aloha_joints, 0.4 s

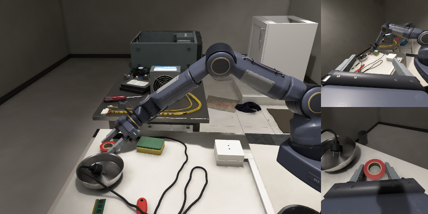R joints 36 53 -26 63 94 36 69, 605 -654 17, 82 -16 -55, -19 -98 0, 61. L joints 5 23 -1 101 66 83 34, 445 62 297, -2 -100 -7, -92 5 -38, 110. Torso joints 394. Camera 937 65 567, -57 -69 -45, -77 64 -2
[0.089, 0.393, -0.011, 1.763, 1.157, 1.440, 0.602, 1.00, 0.624, 0.918, -0.459, 1.103, 1.644, 0.622, 1.208, 0.55, 0.394]

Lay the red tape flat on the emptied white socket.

[0.089, 0.393, -0.011, 1.763, 1.157, 1.440, 0.602, 1.00, 0.612, 0.875, -0.480, 1.104, 1.564, 0.674, 1.269, 0.41, 0.394]
